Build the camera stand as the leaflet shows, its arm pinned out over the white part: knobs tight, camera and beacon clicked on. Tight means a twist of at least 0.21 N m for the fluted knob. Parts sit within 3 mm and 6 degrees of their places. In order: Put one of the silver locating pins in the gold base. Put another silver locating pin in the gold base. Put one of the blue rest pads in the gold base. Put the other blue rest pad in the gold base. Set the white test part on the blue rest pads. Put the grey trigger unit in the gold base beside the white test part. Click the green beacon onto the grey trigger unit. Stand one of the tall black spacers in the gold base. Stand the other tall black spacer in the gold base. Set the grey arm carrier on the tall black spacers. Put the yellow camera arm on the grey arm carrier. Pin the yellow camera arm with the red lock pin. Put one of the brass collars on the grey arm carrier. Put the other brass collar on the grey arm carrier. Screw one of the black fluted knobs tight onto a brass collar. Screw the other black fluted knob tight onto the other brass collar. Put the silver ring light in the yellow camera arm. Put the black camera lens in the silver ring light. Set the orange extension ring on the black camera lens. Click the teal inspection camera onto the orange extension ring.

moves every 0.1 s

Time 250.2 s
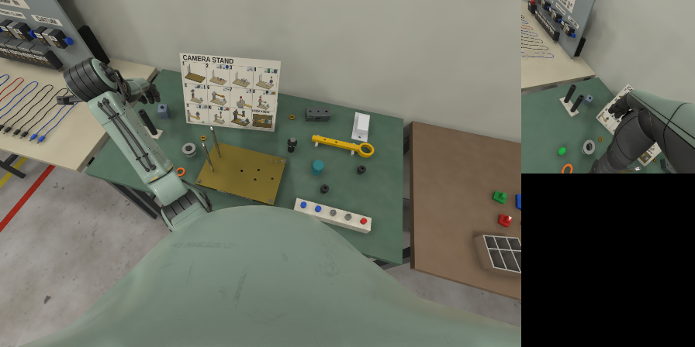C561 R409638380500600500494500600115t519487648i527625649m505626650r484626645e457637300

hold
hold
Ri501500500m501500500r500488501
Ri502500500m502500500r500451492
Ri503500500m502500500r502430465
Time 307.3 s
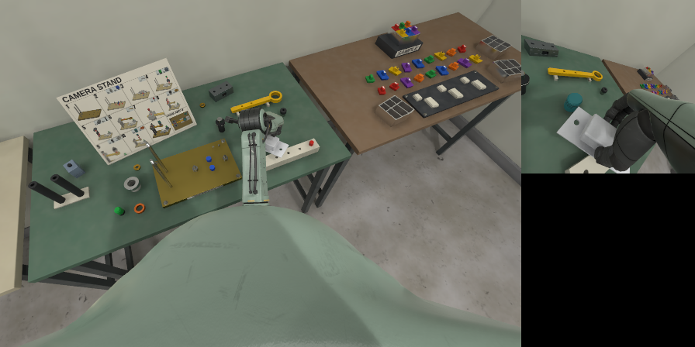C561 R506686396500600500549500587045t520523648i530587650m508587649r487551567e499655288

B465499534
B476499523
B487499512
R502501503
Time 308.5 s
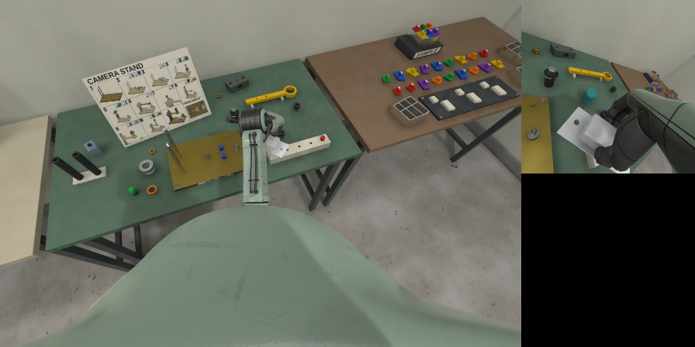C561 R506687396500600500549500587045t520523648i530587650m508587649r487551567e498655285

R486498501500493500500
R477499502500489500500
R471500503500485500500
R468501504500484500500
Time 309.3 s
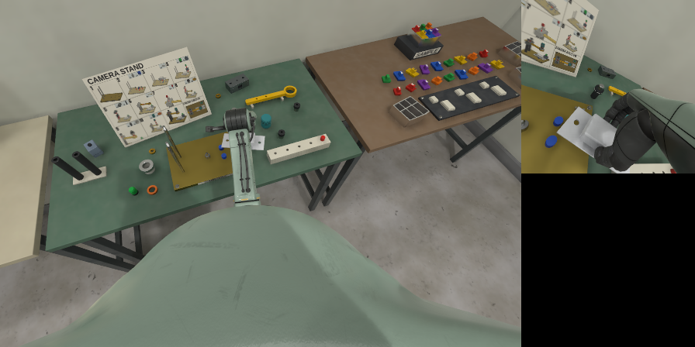C561 R481688398501600500506500600045t520523648i530587650m508587649r487551567e495655286

R469505502500483501500
R470507502500484501500
R470508501500484501500
R471509500500484501500
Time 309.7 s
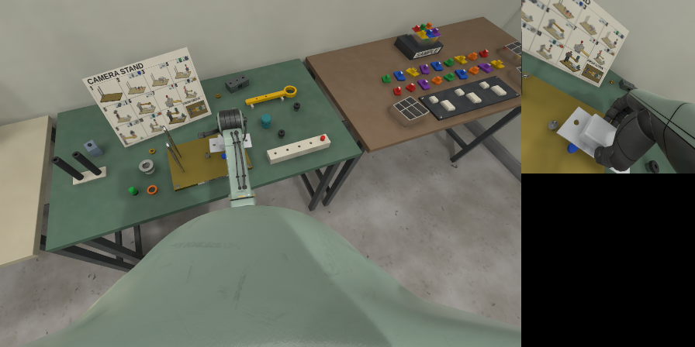C561 R467691399500600500481501598045t520523648i530587650m508587649r487551567e492654288

R474509501501485500500
R481508501500489500500
R488508500500493501500
R495505500
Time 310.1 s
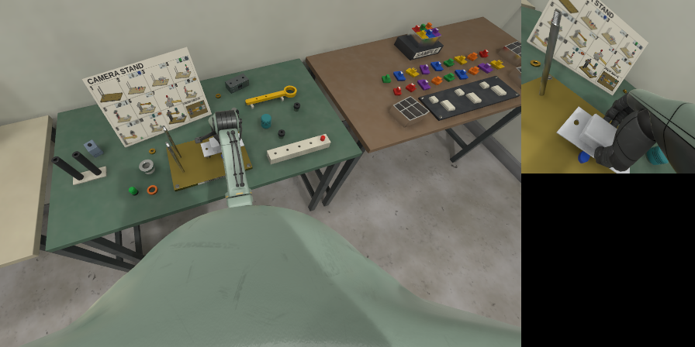C561 R460695399500600500466500594045t520523648i530587650m508587649r487551567e491653290

hold
hold
hold
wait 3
R500500499
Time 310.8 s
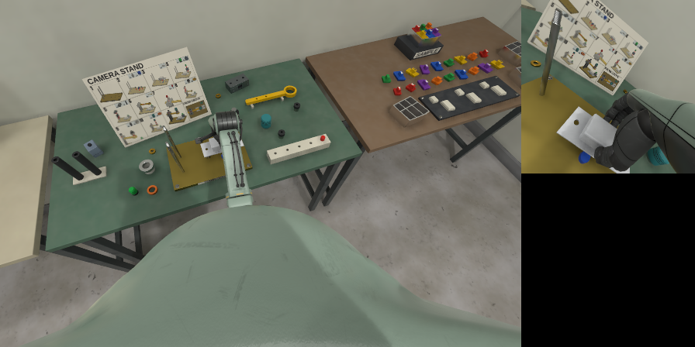C561 R460695399500600500466500594045t520523648i530587650m508587649r487551567e491653289

R499502497
R498503496
R499504496501501500500
R499504497
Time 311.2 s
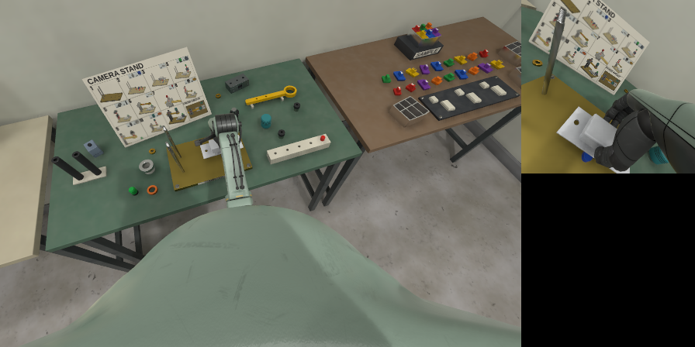C561 R459697398500600501467499594045t520523648i530587650m508587649r487551567e491654288

R499504498
R499504499
R500505500
R500505500
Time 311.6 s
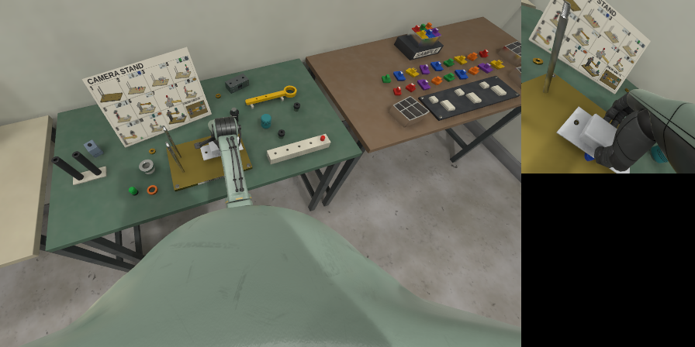C561 R459699398500600501467499594045t520523648i530587650m508587649r487551567e491654287

R500505499
R500505499
R500505500
R500505500
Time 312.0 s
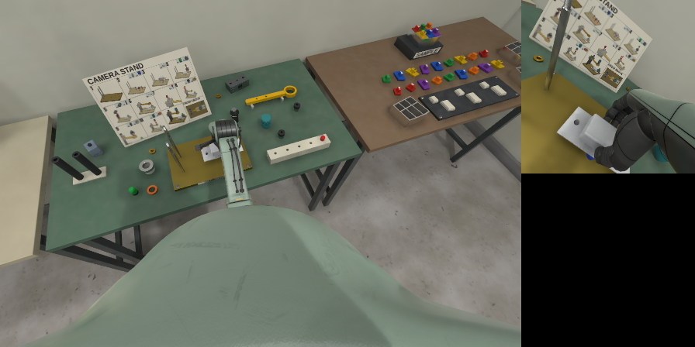C561 R459702398500600501467499594045t520523648i530587650m508587649r487551567e491654287

R500505500
R500505500
hold
hold
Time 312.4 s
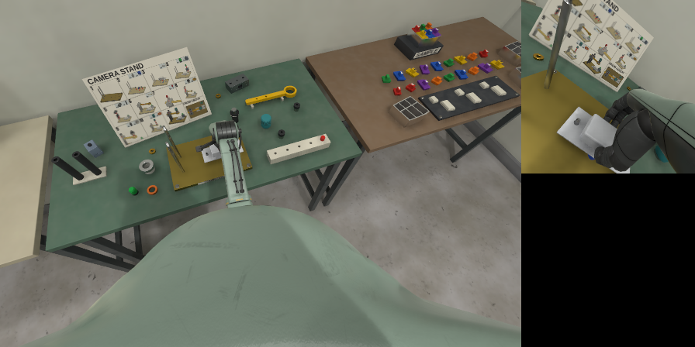C561 R459703398500600501467499594045t520523648i530587650m508587649r487551567e491654287

Rt500513498i500494499m499494498
Rt500504500i500498500m500498500
R500500499t500499500i500501500m500501500
hold
Rt500499500i500501500m500501500
Ri500501500
Rt500497500i500503500m500503500
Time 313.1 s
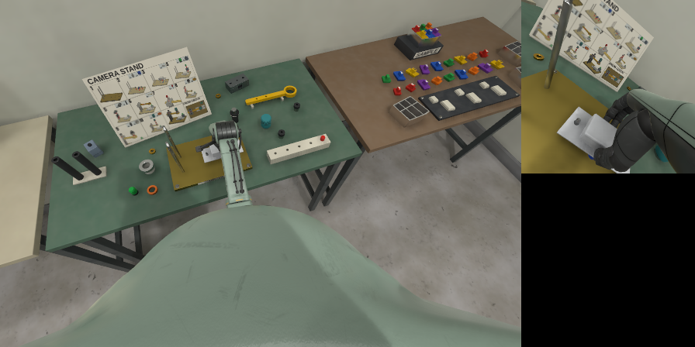C561 R459703397500600501467499594049t519521649i531589650m508589650r487551567e491654286

Rt500496500i500506500m500506500r500498504
Rt500497500i500505500r500497507
Rr500497508
R500499501r500499507
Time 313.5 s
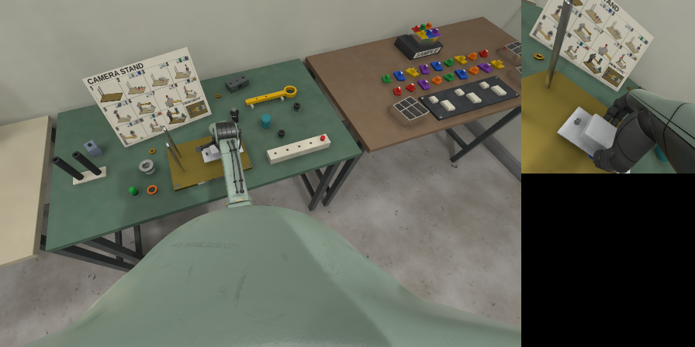C561 R459703397500600501467499594058t519518649i531595650m508595650r487548574e491654286

R500492500t500496500i500504500m500504500r500500505
R499484501t500493500i500507500m500507500
R491480509t500490500i500510500m500509500r500500502
R481480518t500493500i500507500
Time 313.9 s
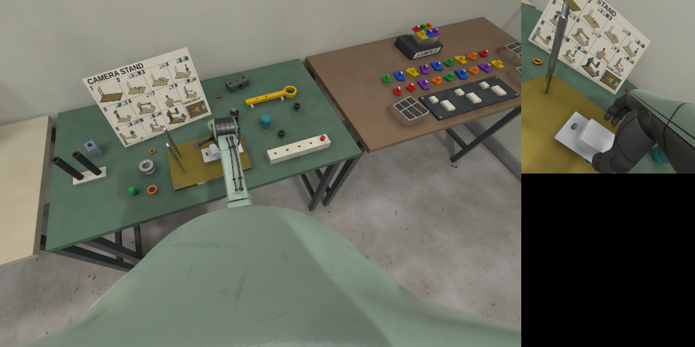C561 R457698399500600501467499595072t519511649i531602650m508602650r487548579e490653289

R473486526499501500500
R469493529
R467497527500501500500
R470498522501502500500
